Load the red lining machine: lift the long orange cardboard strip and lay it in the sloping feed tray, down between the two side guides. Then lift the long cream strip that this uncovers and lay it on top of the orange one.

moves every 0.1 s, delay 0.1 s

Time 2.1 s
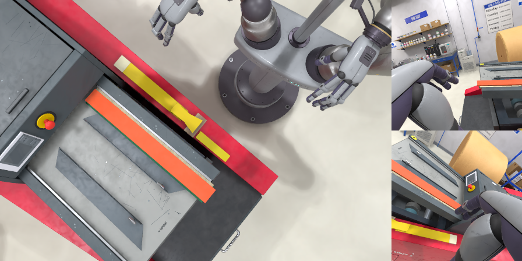C586 R488705334501600500421501439106t516488636i528615637m506616638r482616634 L577700296453586479527536589106t517512636i528385637m505384638r482384634

hold
Rm500498500
Rm500480500r501490502
Rm500458495r504459498
Rm500436476r506431479
Rm500442461r505432459
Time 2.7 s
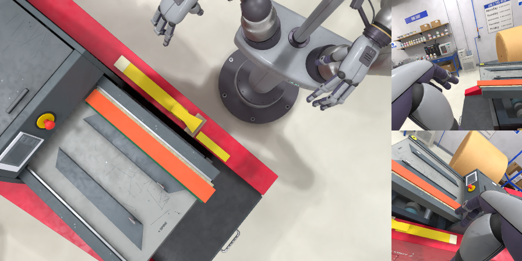C586 R488705333501600500421501439095t516488636i528615637m506585636r485589635 L577700296453586479527536589106t517512636i528385637m506384638r482384634

Rr503459464
Rr501483474
Rr500495488
Ri500499500r500497492
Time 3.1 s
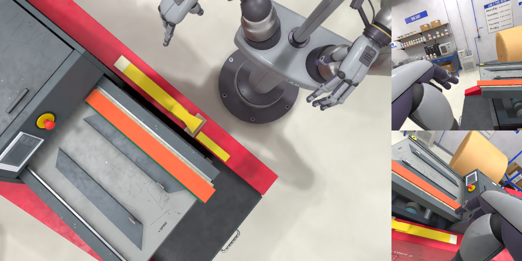C586 R488705333501600500421501439072t517488636i528615637m505537600r489532593 L577700296453586479527536589106t517512636i528385637m506384638r482384634

R498503495499500499500t500506501i499494501m500499499
R494507488498500498500t500511501i499488501
R489513477497499497500t500512501i499486501
R484519465496498495500t500512500i499489500
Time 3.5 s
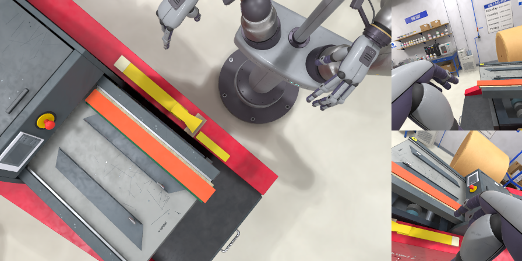C586 R487707330503600498421501439059t517496637i527605639m505536598r489530588 L577700296453586479527536589106t517512636i528385637m505384638r482384634

R481523457494498494500t500511500i499490500
R479523455493499494500t500511500i499490500
R480522456493499494500t500501500i500501500
R480523455493498494500t500510500i499492500m500499498r500500498
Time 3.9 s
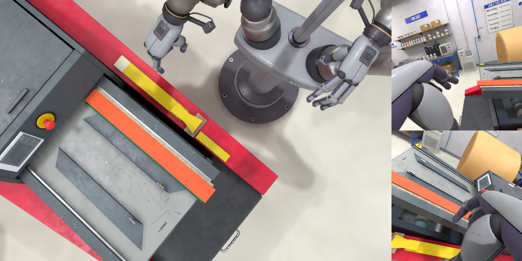C586 R479717311513599490423504437039t517509637i526592639m505536598r489530588 L577699296453586479527536589106t517512636i528385637m506384638r482384634

R479523455492498495500t500501500i500498500m500500501r500500501
R479524456492499495500t500503500m500500501r500500501
R480525456493499494500t500502499i500497499r500500501
R481526456493499494500t501516498i499483497m500499496r500499497
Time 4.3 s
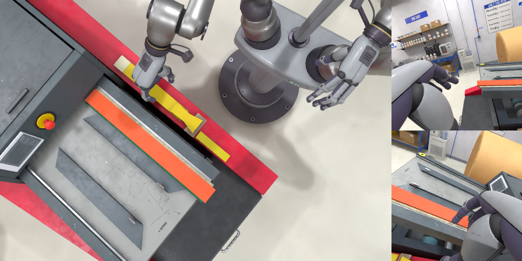C586 R471727292522596481425504434034t517512637i526590639m505536599r489530588 L577700296453586479527536589106t517512636i528385637m506384638r482384634

R481528457492499495500t500501500i500498500m500501500r500501500
R481530459492499495500m500501501r500501501
R482532459493499495500i501508501m500501502
R483534461494499495500
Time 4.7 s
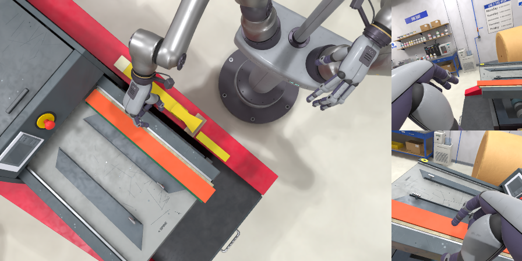C586 R463739273531591472426504433029t517516637i526586638m506537598r489531588 L577700296453586479527536589106t517512636i528385637m506384638r482384634

R485533465494500496500
R487529472495500497500
R491522479496500498500
R494515487497500499500
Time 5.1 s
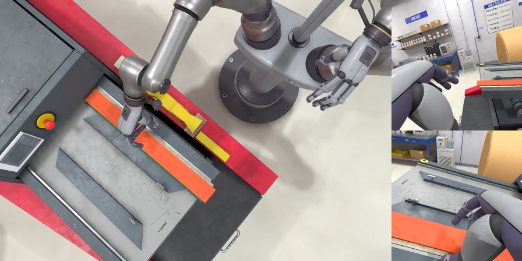C586 R457752259536587466427503432031t517514637i526588638m506537598r489531588 L577700296453586479527536589106t517512636i528385637m505384638r482384634

R498507493
hold
hold
hold
R500504499
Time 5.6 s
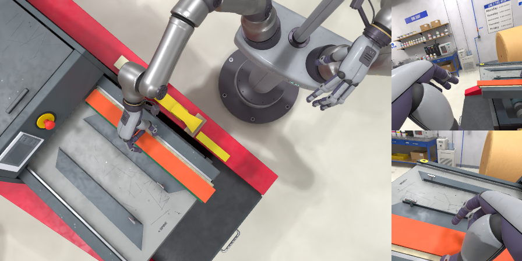C586 R456755256537586464427502432031t517514637i526588638m506537598r489531588 L577700296453586479527536589106t517512636i528385637m506384638r482384634

R500507498
R500508497
R499506497
R498505497
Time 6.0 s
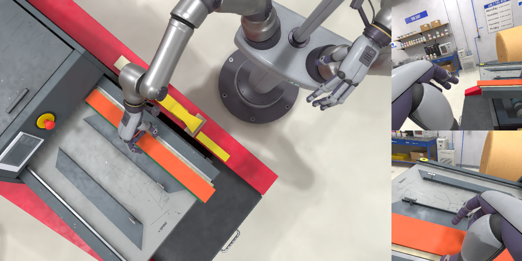C586 R456757255537586464427502432031t517514637i526588638m505537598r489531588 L577700296453586479527536589106t517512636i528385637m506384638r482384634

R499503498
R500502499
hold
hold
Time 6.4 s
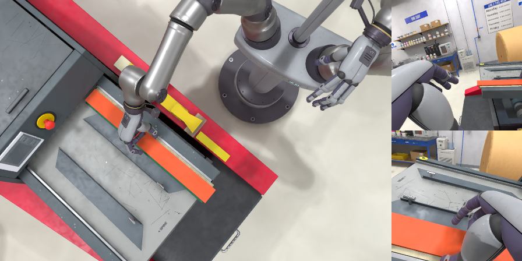C586 R456759254537586464427502432031t517514637i526588638m506537598r489531588 L577700296453586479527536589106t517512636i528385637m506384638r482384634

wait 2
R499501499
R499503499
R500503499
R500502499
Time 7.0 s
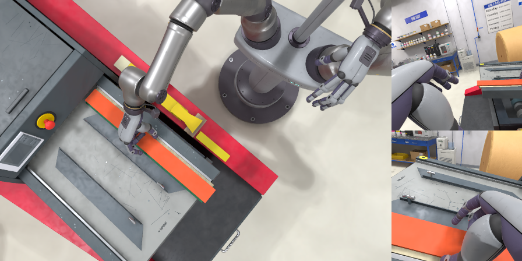C586 R456760254537586464427502432031t517514637i526588638m506537598r489531588 L577700296453586479527536589106t517512636i528385637m505384638r482384634

hold
hold
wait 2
R500502500
R500503499
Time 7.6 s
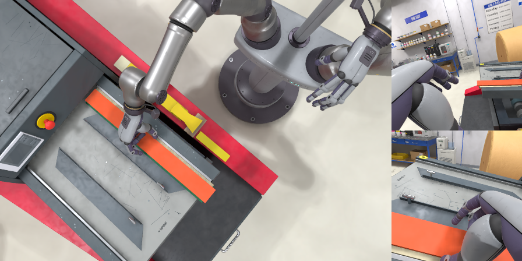C586 R456760254537586464427502432032t517514637i526588638m506537598r489531588 L577700296453586479527536589106t517512636i528385637m505384638r482384634

R499503499
R499503499t499500500
R500500500t499501500
R501499500
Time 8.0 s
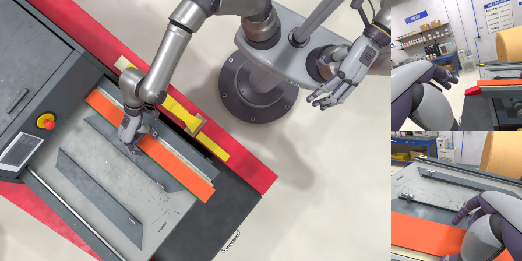C586 R455761254537586464427503432033t517513637i526588638m506537598r489531588 L577700296453586479527536589106t517512636i528385637m506384638r482384634

hold
Rt499501500
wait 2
R500499500t500500499i499494500
R499498500t500499500i499489500
Rt500499500i499488500
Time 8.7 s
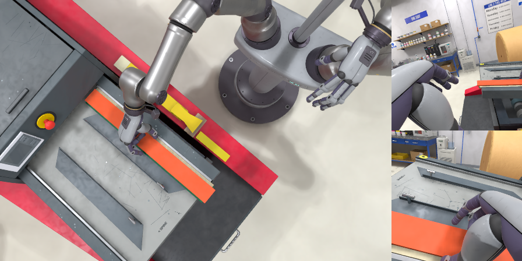C586 R456760254537586464427502432030t516514636i525585638m505537598r489531588 L577700296453586479527536589106t517512636i528385637m505384638r482384634

R500500500i499488500
Rt501507500i500497499m500499499r500499499
R500501500t501511499i500498498m500498496r500499496
Rt501514499i500496498m500498495r500498495
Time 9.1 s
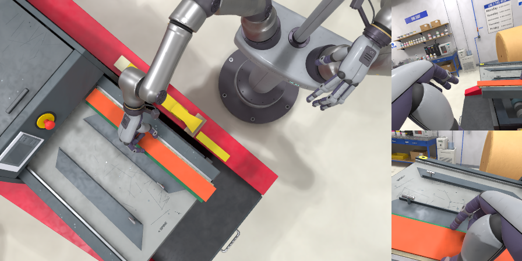C586 R456760254537586464427502432028t516512637i525575639m506536598r489531588 L577700296453586479527536589106t517512636i528385637m506384638r482384634

Rm500498495r500499495
Rt500509499i499493499m500499496r500499495
Rm500499497
hold
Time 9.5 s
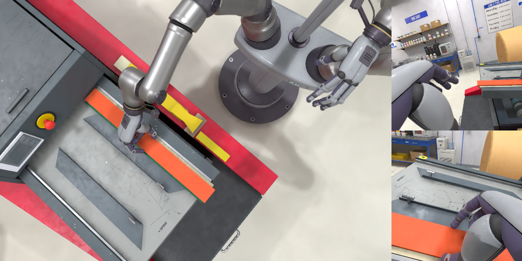C586 R456760254537586464427502432023t517517637i525578638m506534592r489529582 L577700296453586479527536589106t517512636i528385637m505384638r482384634

hold
R502500499
R503498498t500506500i500494499m500500499r500500499
R504495497
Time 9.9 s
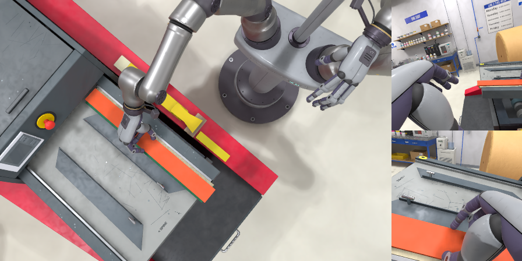C586 R456760254537586464427503432018t517520636i525576638m506533591r489529580 L577700296453586479527536589106t517512636i528385637m506384638r482384634

R503493496t501506500i500495499m500500498
R503491496i500495499m500499497r500500498
R502491497t501505499m500499495r500499495
R500492497m500499495
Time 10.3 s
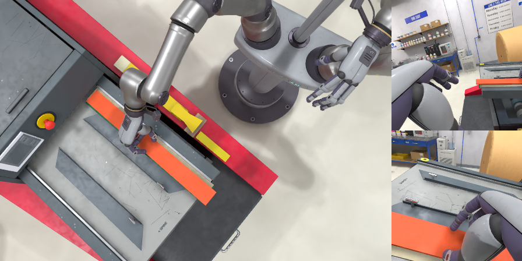C586 R457757252537586464427503432014t517523637i524573637m505533588r489529578 L577700296453586479527536589106t517512636i528385637m506384638r482384634

R499495497t501506499i500494499m500499495r500499495
Rt500508499i499492498m500499495r500500496
R500499500t500509498i499491497m500500496r500500496
Rt501511498i499489497m500500497
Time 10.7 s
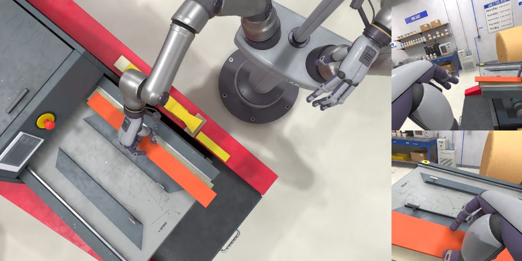C586 R457755251537586464427502432013t517523636i524573638m506532582r489528573 L577700296453586479527536589106t517512636i528385637m505384638r482384634

Rt502513497i499488496m500500498
R499499500t502513498
R497496498m500500499
R494493496
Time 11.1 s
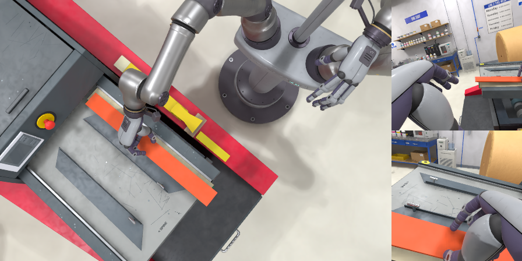C586 R457754251537586464427502432013t516523636i524572637m506532579r489528571 L577700296453586479527536589106t517512636i528385637m505384638r482384634

R489490490499501500500
R484489485498501501500
R481490480498501502500
R479492478498501502500
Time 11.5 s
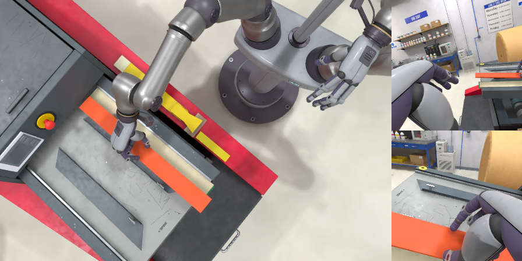C586 R451750246536585462426501432013t516523637i524572637m506532579r489528571 L577699296453586479527536589106t517512636i528385637m505384638r482384634

R478495476498501501500
R477498476497501502500
R479502476496502503500
R481505477495502504500
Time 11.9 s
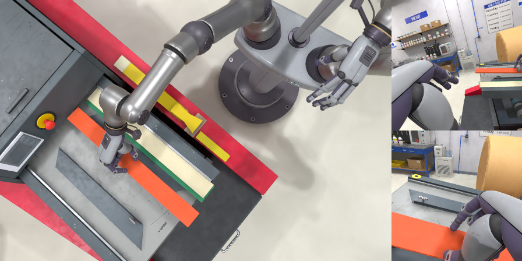C586 R441749234532585458425495434013t516523637i524572637m506532579r489528571 L577700296453586479527536589106t517512636i528385637m505384638r482384634

R486512481495501503500
R491517486497501502500
R495518492
R499518495501500499500
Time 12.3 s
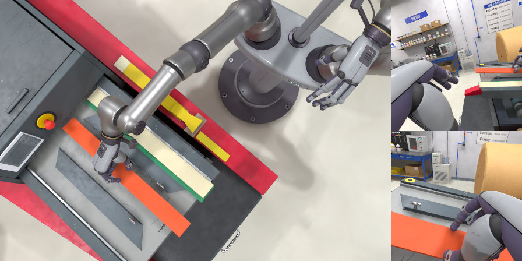C586 R437755228529584454425490435013t516523637i524572637m505532579r489528571 L577700296453586479527536589106t517512636i528385637m506384638r482384634

R500513498502500499500
R501512497502500499500
R501507499501500499500
R500505499
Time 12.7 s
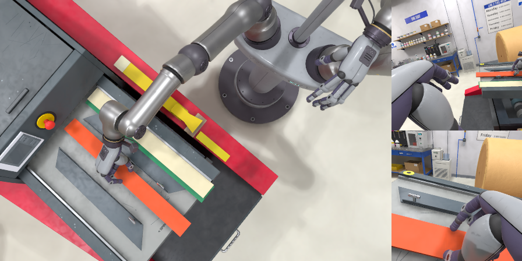C586 R437761227530585456425493435013t516523637i524572637m506532579r489528571 L577700296453586479527536589106t517512636i528385637m506384638r482384634

Rt502508498i500494498m500500504r500500504
R500500500t501500500i500505500m500502510r500501510
Rt501494500i501512501m500504517r500503513
Rt500492501i501513501m500504515r500502510
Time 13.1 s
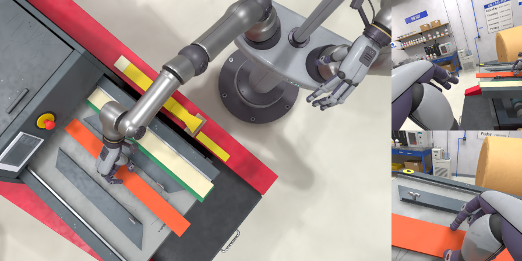C586 R437761227531584456425494435016t516522636i525577637m506534589r489529580 L577700296453586479527536589106t517512636i528385637m506384638r482384634

Rr500502509
Rt500497500i500503500m500501504
R500499500
R501496502
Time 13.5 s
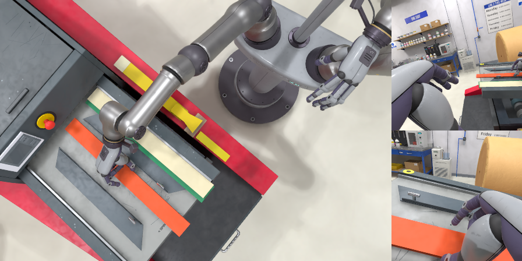C586 R437761227531584456425494435028t516516637i526586638m505536598r489531588 L577700296453586479527536589106t517512636i528385637m506384638r482384634

R502493504
R504489510501499499500
R507488516503499498500t500498500i500502500
R511488523503499497500
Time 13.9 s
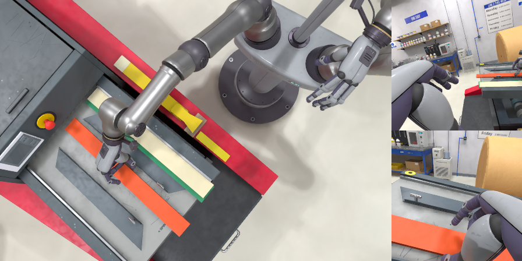C586 R438758230532585457425495434029t516516637i526586638m505536598r489531588 L577700296453586479527536589106t517512636i528385637m505384638r482384634

R516490529503499497500i500502500
R520494536503498498500
R524498538503498498500
R524503537503499497500
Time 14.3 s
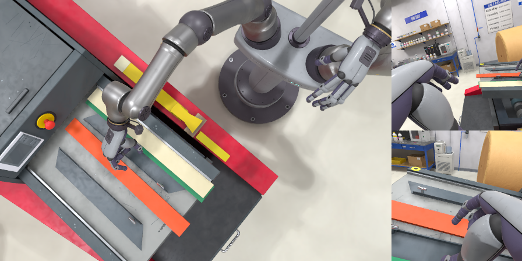C586 R446754243536585462426500432031t516514637i526588638m506536598r489531588 L576700296453586479527536589106t517512636i528385637m506384638r482384634

R520507530503499497500
R515508520503499498500
R509506511503499499500
R505504504502499499500
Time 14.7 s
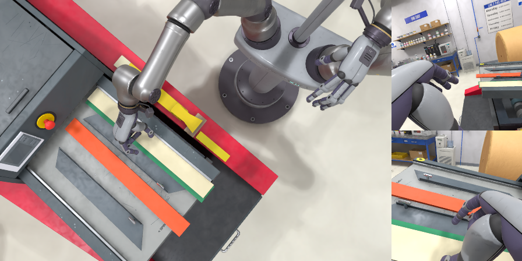C586 R453757255538585465427505432031t516514637i526588638m506536598r489531588 L577700296453586479527536589106t517512636i528385637m506384638r482384634

hold
hold
hold
R500505500
R501509499
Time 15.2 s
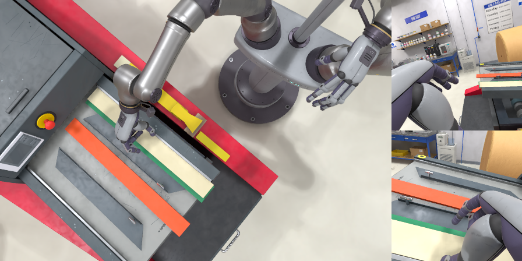C586 R454757256539586466427506432031t516514637i526588638m506536598r489531588 L577700296453586479527536589106t517512636i528385637m505384638r482384634

R501510499
R501508499
R500506499
R500504500t501503500i500497500
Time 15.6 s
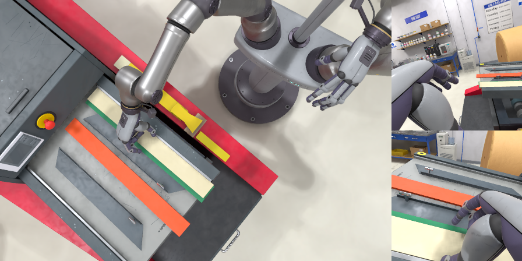C586 R455761255539586466427506432031t516514637i526588638m505536598r489531588 L577700296453586479527536589106t517512636i528385637m506384638r482384634

Rt500509500i499492500
R501502500t500512500i499488500
R501503500t499512500i499488500
Rt499511500i499490500
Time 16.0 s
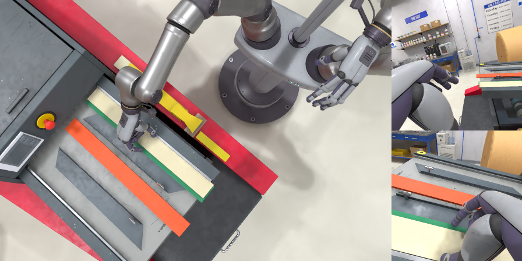C586 R455762256540585466427507432022t517519637i525580638m505536598r489531588 L577700296453586479527536589106t517512636i528385637m506384638r482384634

Rt500502499i500496499m500500499r500500499
R501503500t500508498i499491497m500499496r500499495
Rt501515496i499485495m500498495
R501503500m500498495r500499495
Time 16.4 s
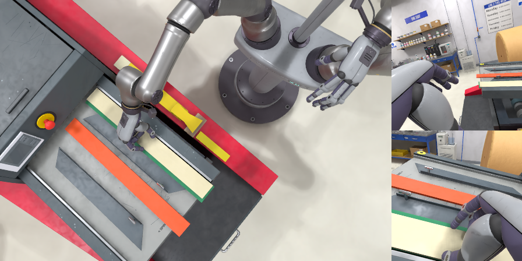C586 R455762256539585466427506432020t517521637i525577638m505536597r489531587 L577700296453586479527536589106t517512636i528385637m505384638r482384634

Rt501518497i499484496m500498495r500499495
Rm500498495r500499495
Rm500498495r500499495
R500502499t501517497m500499495r500499495
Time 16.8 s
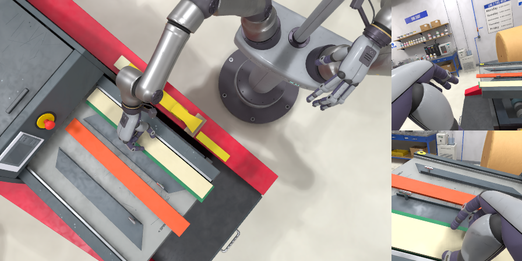C586 R455762256539585466427506432017t517521637i525576638m505533591r489529580 L577700296453586479527536589106t517512636i528385637m505384638r482384634

R501500499m500499495r500499495
R502498498m500499495r500499495
R503494498m500499495r500500495
R503491497
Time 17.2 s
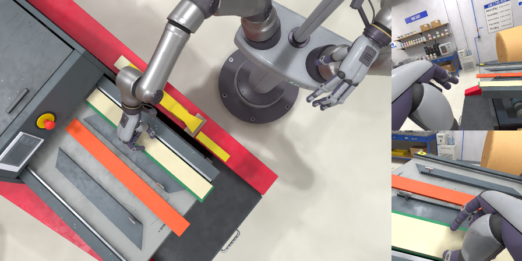C586 R455761255539585466427506432013t516523637i524573637m505532584r489528574 L577700296453586479527536589106t517512636i528385637m506384638r482384634

R502487497m500500497r500500498
R501487497
R500489498m500501498
R499493498
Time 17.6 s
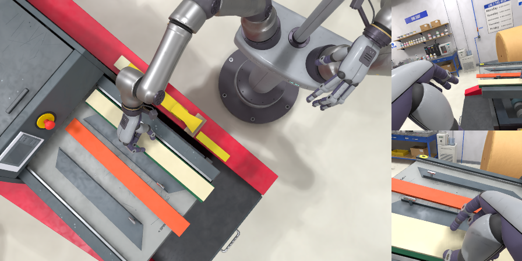C586 R456757254539586466427506432013t516523637i524573637m505531580r489528571 L577700296453586479527536589106t517512636i528385637m506384638r482384634

hold
hold
hold
R497496499499500500500
R492493498499501501500
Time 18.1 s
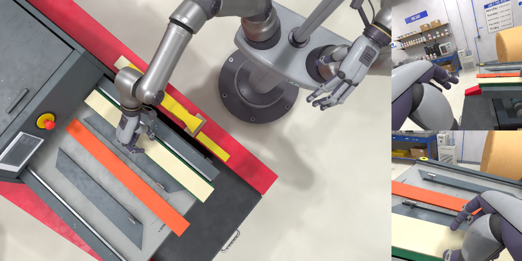C586 R456755253539586466427506432013t516523637i524573637m505532579r489528571 L577700296453586479527536589106t517512636i528385637m505384638r482384634

R484492498498501501500
R477493497498501502500
R472494496497501502500
R470496496497501503500
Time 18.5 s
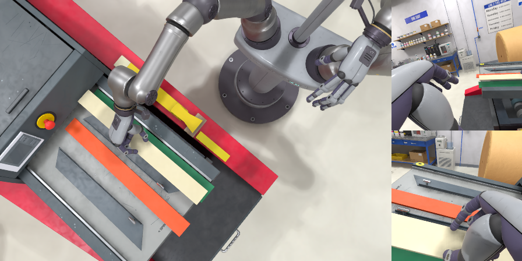C586 R449752252537585464426503432013t516523637i524573637m506532579r489528571 L577700296453586479527536589106t517512636i528385637m505384638r482384634

R469497496497502503500
R468499495497502503500
R465503494497502503500
R463506494497502504500
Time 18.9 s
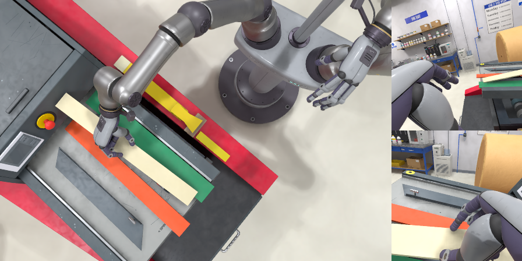C586 R436749248534584458425497434016t523519637i524572637m505532579r489528571 L577699296453586479526536589106t517512636i528385637m506384638r482384634

R464509494496503505500
R464513494495503506500
R470522495497503506500
R473530496499503505500
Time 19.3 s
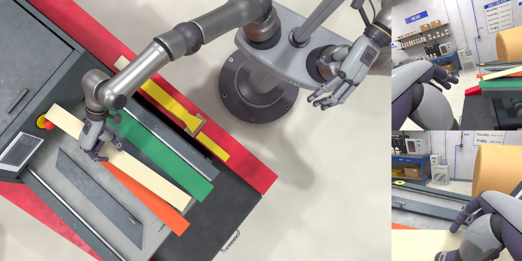C586 R425748244529582450425487436019t530514637i524568636m506532579r489528571 L577699296452585479526536589106t517512636i528385637m505384638r482384634

R478537498502502503500
R484538499504502501500
R485538504505502500500
R486535507506501500500 L498500500
